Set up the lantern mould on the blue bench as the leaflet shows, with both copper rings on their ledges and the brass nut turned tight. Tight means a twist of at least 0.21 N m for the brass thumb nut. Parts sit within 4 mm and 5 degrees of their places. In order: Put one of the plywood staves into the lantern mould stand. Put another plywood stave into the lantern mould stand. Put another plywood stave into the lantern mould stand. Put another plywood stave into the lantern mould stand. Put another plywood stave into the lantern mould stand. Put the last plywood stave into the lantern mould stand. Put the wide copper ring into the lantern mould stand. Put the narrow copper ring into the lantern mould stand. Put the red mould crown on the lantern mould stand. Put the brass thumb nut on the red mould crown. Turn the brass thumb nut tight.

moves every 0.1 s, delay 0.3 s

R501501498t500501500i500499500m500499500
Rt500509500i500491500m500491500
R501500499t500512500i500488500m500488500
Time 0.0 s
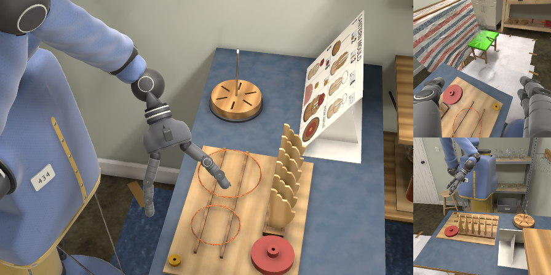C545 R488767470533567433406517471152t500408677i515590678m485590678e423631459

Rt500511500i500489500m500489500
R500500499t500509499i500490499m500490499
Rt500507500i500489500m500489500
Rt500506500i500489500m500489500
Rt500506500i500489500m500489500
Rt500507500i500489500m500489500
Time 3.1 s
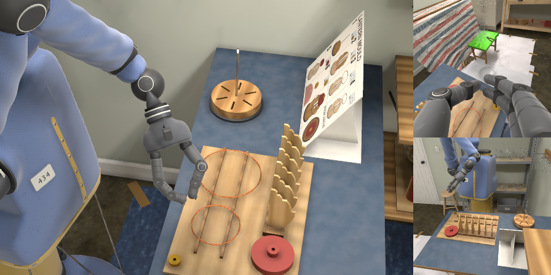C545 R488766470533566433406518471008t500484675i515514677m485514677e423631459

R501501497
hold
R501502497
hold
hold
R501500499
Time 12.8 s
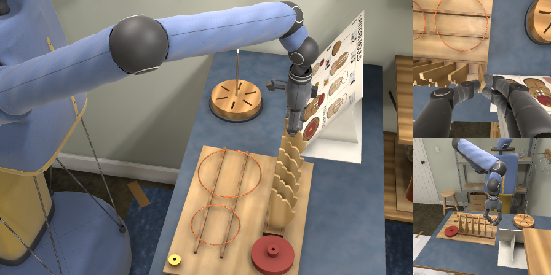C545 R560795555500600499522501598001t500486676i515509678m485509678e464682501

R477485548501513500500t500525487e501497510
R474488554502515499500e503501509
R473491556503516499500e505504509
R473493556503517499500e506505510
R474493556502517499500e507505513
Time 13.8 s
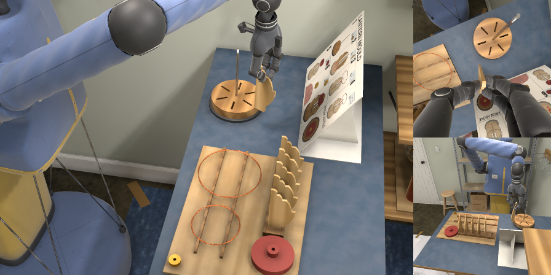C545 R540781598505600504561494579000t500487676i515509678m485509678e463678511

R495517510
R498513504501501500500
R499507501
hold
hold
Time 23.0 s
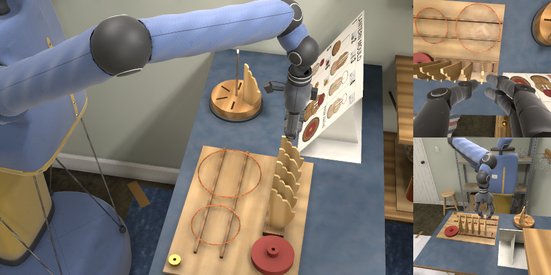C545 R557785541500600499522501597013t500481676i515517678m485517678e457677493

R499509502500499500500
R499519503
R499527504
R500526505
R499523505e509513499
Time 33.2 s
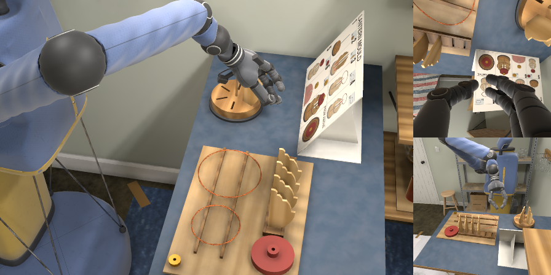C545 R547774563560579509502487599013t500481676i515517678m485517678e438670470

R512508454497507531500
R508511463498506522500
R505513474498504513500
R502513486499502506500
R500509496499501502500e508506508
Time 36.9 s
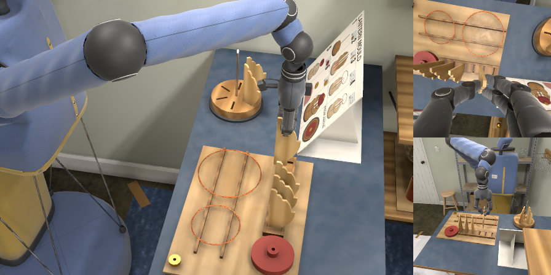C545 R552778542500600500511501599000t500488676i515511677m485510677e454675490

R485460553501484501500e489476542
R485461553501483500500e491481540
R485461552502483500500e490482540
R485461552502482501500
R485460552501482501500
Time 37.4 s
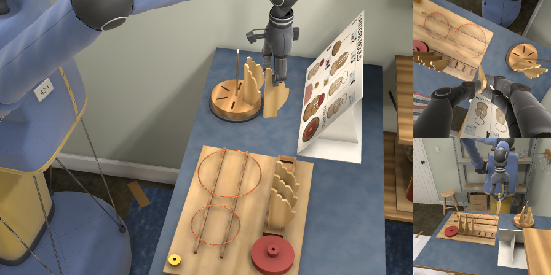C545 R545757569499600501483499599000t500488676i515511677m485510677e447659510

R485461553501482501500
R486461553501482501500
R486462552501482501500
R486468551501483500500
R488479540501487500500
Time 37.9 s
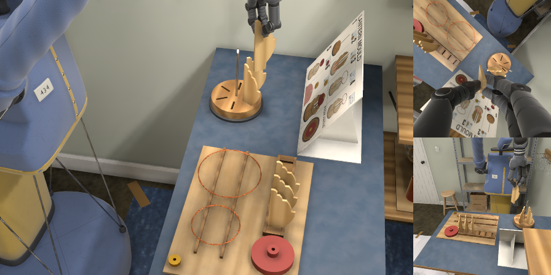C545 R537737596498600502453497588000t500488676i515511677m485510677e439649534

R493490521
hold
R500499498501500500500
hold
hold
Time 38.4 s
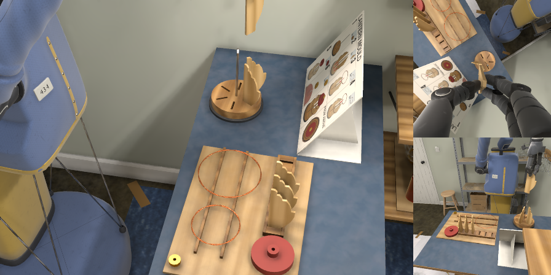C545 R531724618497600502432496573000t500488676i515511677m485510677e432645556

hold
hold
R498499501
hold
hold
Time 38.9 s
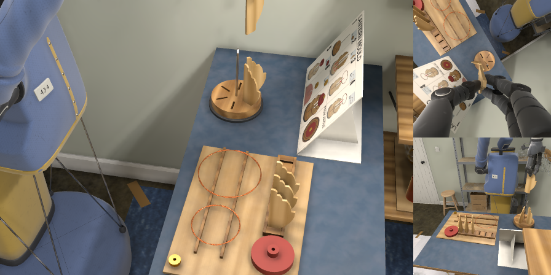C545 R531724617496600503432496573000t500488676i515511677m485510677e432645555

hold
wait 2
Re509506501
R499499501
R498506506500497500500
R495514514500494501500
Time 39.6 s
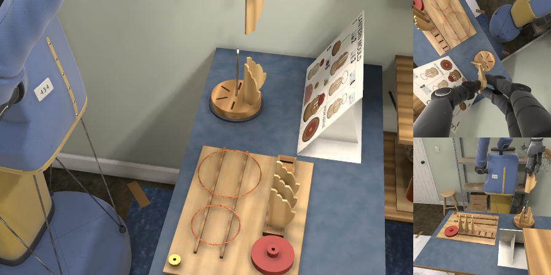C545 R531724617496600503432496573000t500488676i515511677m485510677e432645554

R492524523500489501500
R491532529500483501500e520517502
R491538530501479501500e526522500
R493542527501478501500e526522500
R494545521501478501500e522520500
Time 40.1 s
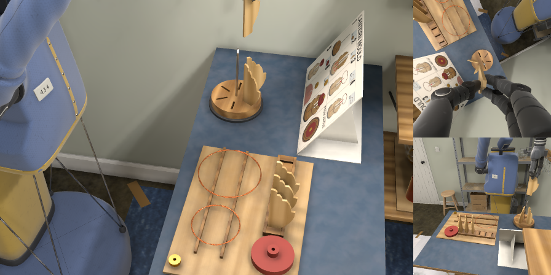C545 R529732624495600502424495565000t500488676i515511677m485510677e436648555

R494546516501480501500e520518498
R495548510501485501500e524522492
R497548506501490500500e527525488
R499550503501495500500e527527487
R498549502
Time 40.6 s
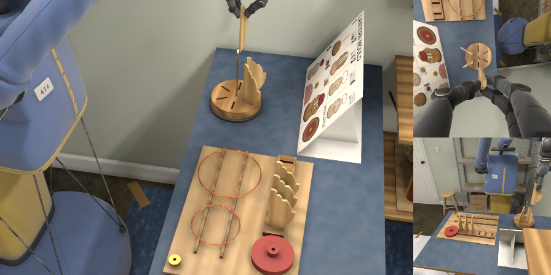C545 R526755635492600501406492532000t500488676i515511677m485510677e447657555

R498546501
R498540501
R499530500
R499519500
R499509500
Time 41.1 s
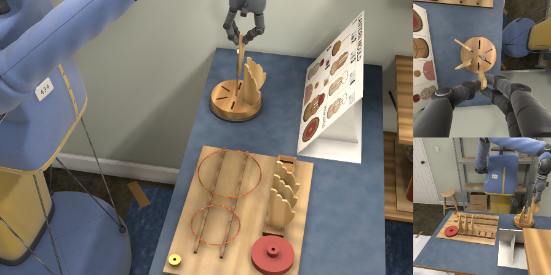C545 R526781637491600501404491526000t500488676i515511677m485510677e460670550

hold
hold
hold
hold
hold
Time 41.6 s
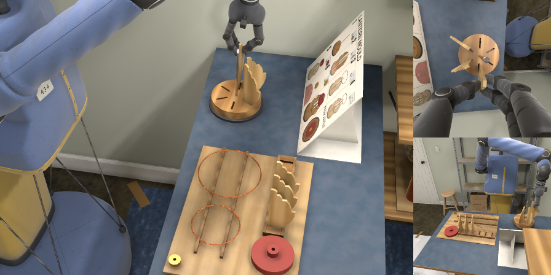C545 R526789637492600501404492526000t500488676i515511677m485510677e464675548

hold
R500499499
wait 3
R499500500500498499500
R499501499499497499500
R498501499499498499500
R498501500
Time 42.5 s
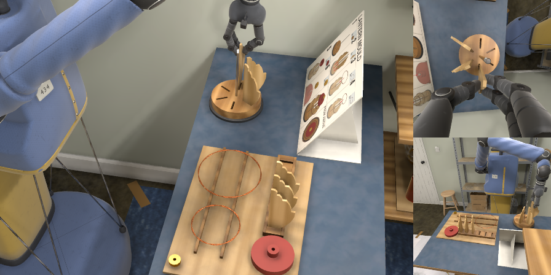C545 R526789636492600501404492526000t500488676i515511677m485510677e464675548

R499500500
hold
R499499500
hold
hold
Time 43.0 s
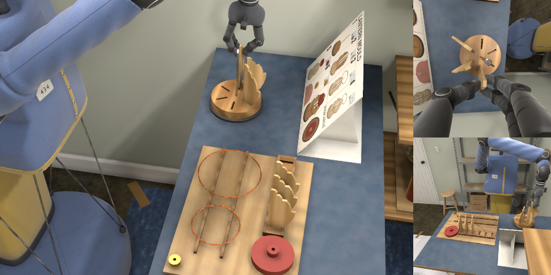C545 R526790636493600500403493523000t500488676i515511677m485510677e464675548

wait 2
R499500501500501500500
R499502501
R499504501
R499505500
R499505500
R499504500
R499504500
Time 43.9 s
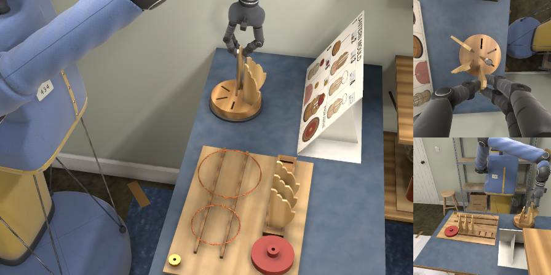C545 R526791636493600500403493524000t500488676i515511677m485510677e464676548

R499505500
R499505500
R499505500
R498505500
R498505500
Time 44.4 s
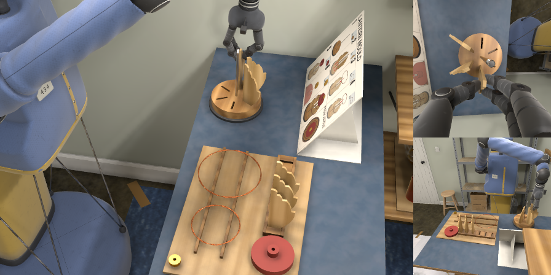C545 R526794636493600500403493524000t500488676i515511677m485510677e466678548

R499504500
R499502500
R499502500
hold
hold
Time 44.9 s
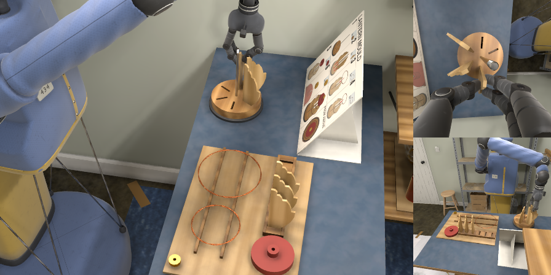C545 R526797636493600501403493524000t500488676i515511677m485510677e467679548

R499500500t500512495i500490496m500490496
R499498500t500500501i500499500m500499500
Rt500499500i500501500m500501500
R499498500t500498500i500503500m500503500
R499497500t500497499i500504500m500503500
R499495500
R498486501i500502500m500503500
